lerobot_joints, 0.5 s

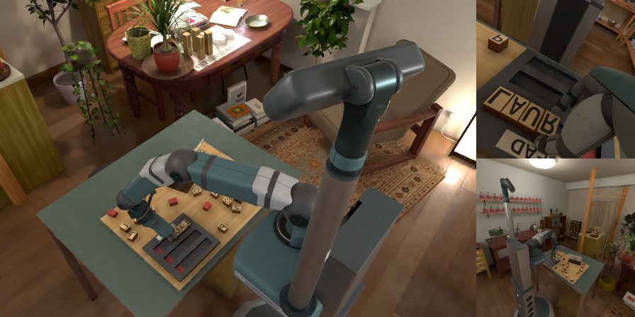R joints -21 81 62 76 -153, 488 135 38, 0 -30 -96, -100 0 0, 18, tips 15 24 125, 15 70 125, 7 43 69. Torso joints 800. Base. Camera -179 559 1247, 45 -53 -72, -75 -66 3
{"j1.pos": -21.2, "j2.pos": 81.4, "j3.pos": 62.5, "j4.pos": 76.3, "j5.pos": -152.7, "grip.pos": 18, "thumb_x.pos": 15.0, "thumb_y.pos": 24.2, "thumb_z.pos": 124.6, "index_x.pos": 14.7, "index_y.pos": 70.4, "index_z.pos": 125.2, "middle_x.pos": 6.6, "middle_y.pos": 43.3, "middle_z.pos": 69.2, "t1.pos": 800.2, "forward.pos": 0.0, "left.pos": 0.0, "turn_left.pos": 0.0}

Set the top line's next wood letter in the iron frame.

{"j1.pos": -21.2, "j2.pos": 81.1, "j3.pos": 62.8, "j4.pos": 76.1, "j5.pos": -152.7, "grip.pos": 24, "thumb_x.pos": 15.0, "thumb_y.pos": 20.3, "thumb_z.pos": 124.5, "index_x.pos": 14.6, "index_y.pos": 74.4, "index_z.pos": 125.3, "middle_x.pos": 6.7, "middle_y.pos": 43.3, "middle_z.pos": 69.7, "t1.pos": 800.2, "forward.pos": -0.1, "left.pos": 0.0, "turn_left.pos": 0.0}
